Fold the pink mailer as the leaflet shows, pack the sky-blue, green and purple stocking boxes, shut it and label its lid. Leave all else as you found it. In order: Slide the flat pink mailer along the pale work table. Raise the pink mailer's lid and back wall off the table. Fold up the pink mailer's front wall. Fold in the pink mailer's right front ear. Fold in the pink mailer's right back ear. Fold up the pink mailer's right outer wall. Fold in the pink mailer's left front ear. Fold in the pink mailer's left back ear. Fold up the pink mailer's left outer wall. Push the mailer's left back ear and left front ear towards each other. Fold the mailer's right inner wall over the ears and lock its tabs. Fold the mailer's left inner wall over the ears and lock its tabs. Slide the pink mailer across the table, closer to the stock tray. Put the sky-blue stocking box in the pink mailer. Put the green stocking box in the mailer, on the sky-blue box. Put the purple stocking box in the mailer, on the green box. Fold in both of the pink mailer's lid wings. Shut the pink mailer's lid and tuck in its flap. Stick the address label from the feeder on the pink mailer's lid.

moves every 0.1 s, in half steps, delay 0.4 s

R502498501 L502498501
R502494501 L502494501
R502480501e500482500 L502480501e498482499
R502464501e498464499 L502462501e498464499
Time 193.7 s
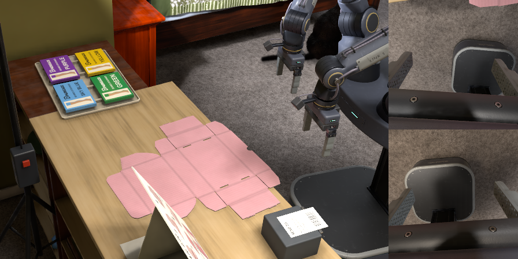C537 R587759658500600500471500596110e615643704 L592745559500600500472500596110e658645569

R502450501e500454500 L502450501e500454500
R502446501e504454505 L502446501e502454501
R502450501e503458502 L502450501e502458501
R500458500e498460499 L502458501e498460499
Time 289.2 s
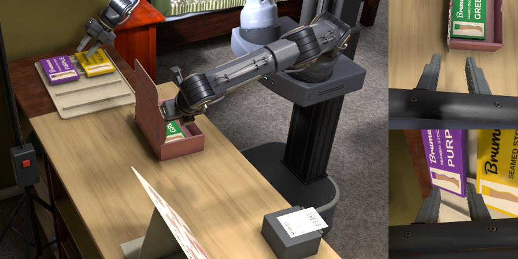C537 R398771714441576472568565533035e489683768 L490736568477580556592500539034e573675572

R474536492500500500497
R483524490496500507500
R483514490494500515500
R487506495490500526500
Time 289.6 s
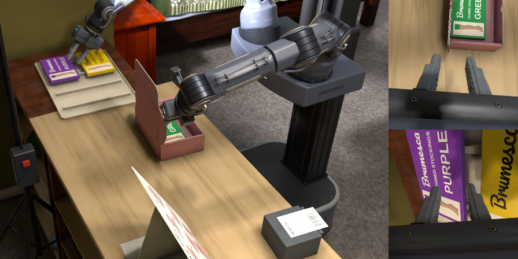C537 R390780715446580474572560535035e485699764 L490736568477580556592500539034e573675572

R493500496489500528497
R498498499490500517500
R500500500496500507497
hold
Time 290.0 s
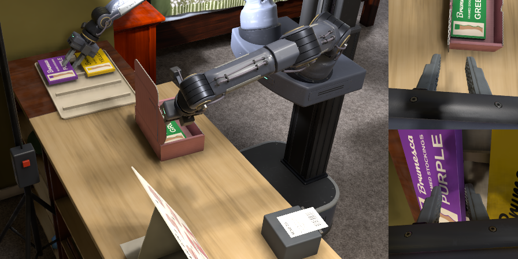C537 R386784713438573470566569532032e484705763 L490736568477580556592500539034e573675572

R504498498500500500497
hold
R503496499500500500497
hold
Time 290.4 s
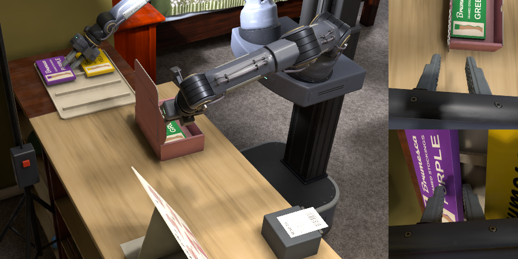C537 R385784713433567468560575529022e485705765 L490736568477580556592500539034e573675572

R502498501500500500497
hold
R503498499500500500497
R503498499
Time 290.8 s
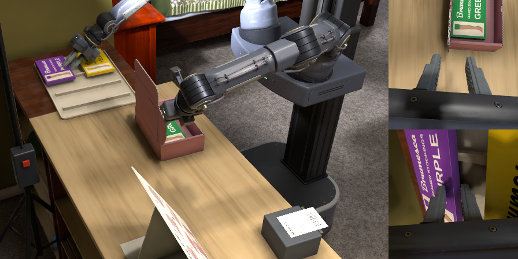C537 R386784713433567467560575529020e485705764 L490736568477580556592500539034e573675572

R503498499501500498497
hold
hold
R503496499500500500497
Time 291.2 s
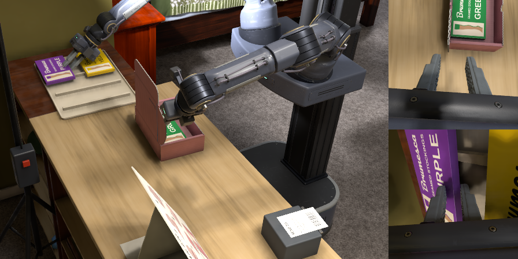C537 R385784713433566467560575529019e485705765 L490736568477580556592500539034e573675572

R501490498
R501484498
R501478498500500500497
R498472499500500500497
R497468498500500500497
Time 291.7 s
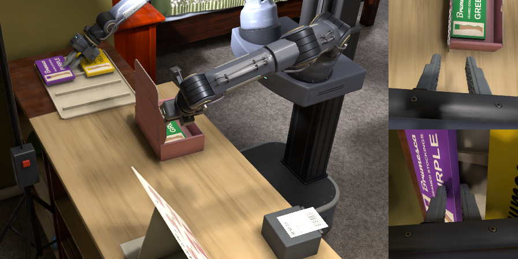C537 R385783713433567467560574529019e485705765 L490736568477580556592500539034e573675572

R495468497500500500497
R493466496500500500497
R490464494500500500497
R486466492500500500497
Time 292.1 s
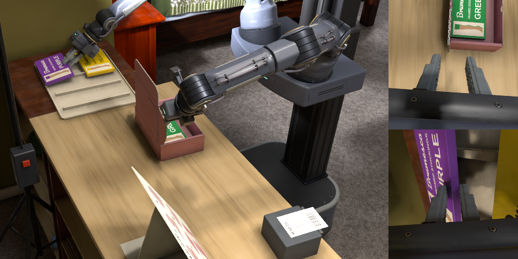C537 R385779713433567467560575529016e485702765 L490736568477580556592500539034e573675572

R484468491500500500497
R484470491500500500497
R488476493
R493484496500500500497
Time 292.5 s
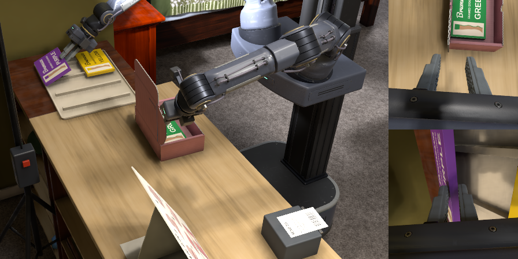C537 R383772712433567468560574529013e485700765 L490736568477580556592500539034e573675572

R498486499
R503480499
R519458504
R537436507
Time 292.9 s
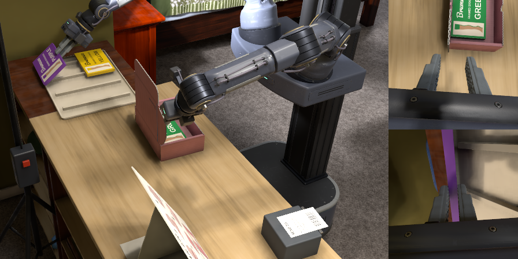C537 R379767710433567468561574529012e484700763 L490736568477580556592500539034e573675572

R565438495
R588458474502500497500e525382493
R602478462503502495500e523380467
R604484458503502495500
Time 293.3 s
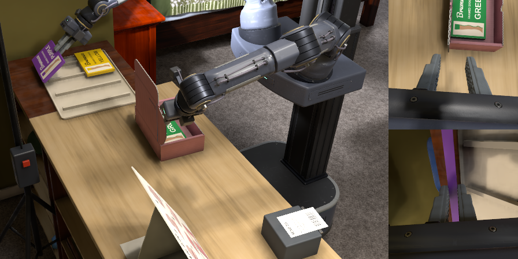C537 R381761710433567468561574529012e486692766 L490736568477580556592500539034e573675572

R607488457501502494500
R607486457502502492500
R607486457
R605486456501500494500e516480512
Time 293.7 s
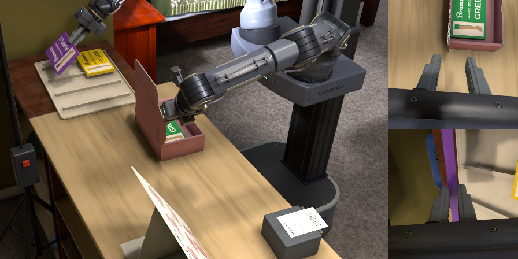C537 R399753705434569469562572530012e492668762 L490736568477580556592500539034e573676572

R603488457501500494500e513482505
R604486455503502495500e510478494
R606486455503502495500e508478486
R605484456501500494500e507478479
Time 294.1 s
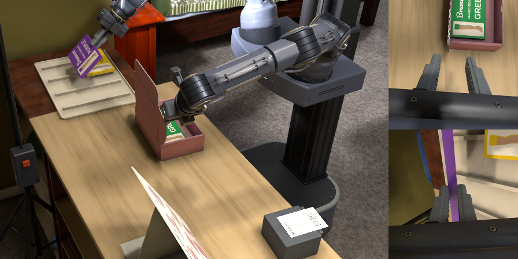C537 R421751697437572471565569530012e497660764 L490736568477580556592500539034e573675572

R603486460501500494500e506480478
R605486456503500495500e499484469
R599488451503502495500e490490460
R594490443503502495500e481496448
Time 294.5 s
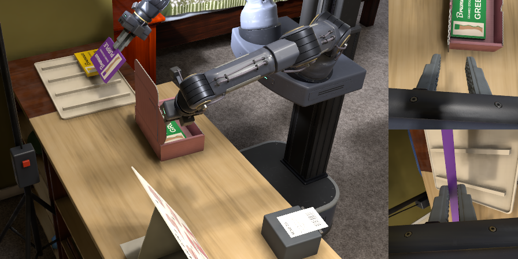C537 R443748688440575473568566531012e499655762 L490736568477580556592500539034e573675572

R574494427e470510432
R557496408499500497500e461522416
R545500397e459530403
R542500397e466532398
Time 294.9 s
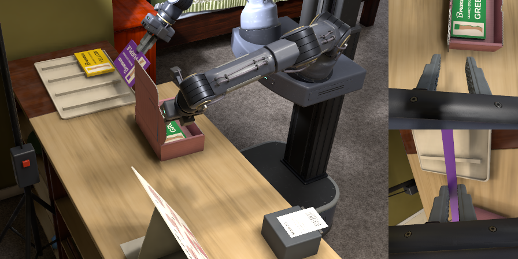C537 R464745678442578475571563531012e498653754 L490736568477580556592500539034e573675572

R542500397e477532395
R541498395500498500500e487530394
R541500395e496528394
R540500396e504526396
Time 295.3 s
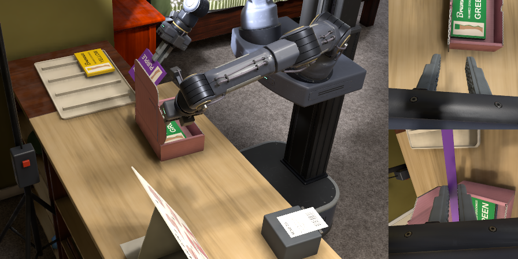C537 R475745659444579475572562531012e491658735 L490736568477580556592500539034e572675572

R540500396e511530396
R535498405e516528408
R525498440
R509498480
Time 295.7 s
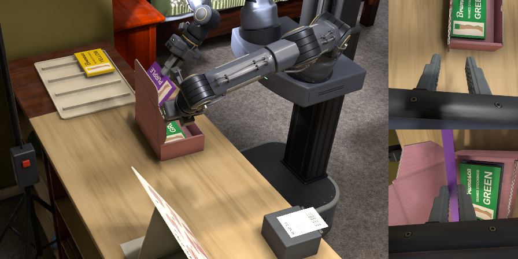C537 R484746637444579475572561532012e490664713 L490736568477580556592500539034e573675572

hold
hold
R490524497
R482548492
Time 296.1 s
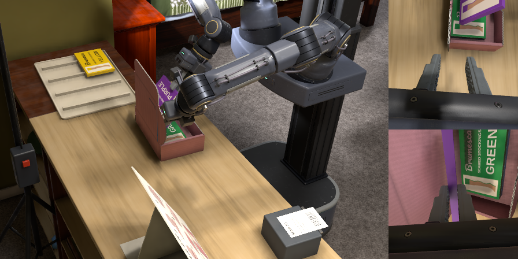C537 R490746621444579475572561532012e492667700 L490736568477580556592500539034e573675572

R480556491
R485544494
R490540497
R491536500500500500540
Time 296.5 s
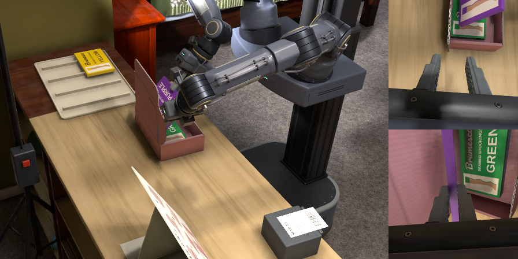C537 R489749621444579475572561532012e491670699 L490736568476580556592500539034e573675572

R497524501500500500540
R501510503501500498540
R501504503502500497540
R499504502501500494540
